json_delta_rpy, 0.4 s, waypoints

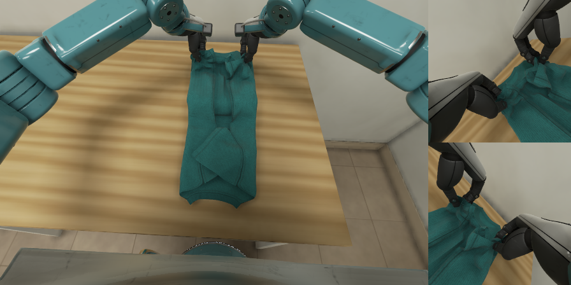R 652 -66 912, 1 6 -100, 98 18 2, 0, tips 16 46 121, 22 59 126, 4 52 123. L 653 71 912, 2 -7 -100, -98 19 -3, 0, tips 17 -44 122, 21 -60 125, 5 -58 125. Base. Camera 168 3 1267, 51 2 -86, 5 -100 0

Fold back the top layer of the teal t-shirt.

{"right": {"position": {"x": -9.9, "y": -1.2, "z": 10.4}, "rotation": {"roll": 0.0, "pitch": -0.5, "yaw": 0.0}, "thumb": {"thumb_x": 4.5, "thumb_y": 30.0, "thumb_z": -18.2}, "index": {"index_x": -3.2, "index_y": -28.1, "index_z": -14.0}, "middle": {"middle_x": 0.9, "middle_y": -7.5, "middle_z": -4.1}}, "left": {"position": {"x": -9.0, "y": -0.3, "z": 11.2}, "rotation": {"roll": 0.1, "pitch": -0.5, "yaw": 0.0}, "thumb": {"thumb_x": 3.2, "thumb_y": -30.2, "thumb_z": -17.3}, "index": {"index_x": -1.8, "index_y": 26.9, "index_z": -13.1}, "middle": {"middle_x": -0.3, "middle_y": 12.6, "middle_z": -6.2}}}
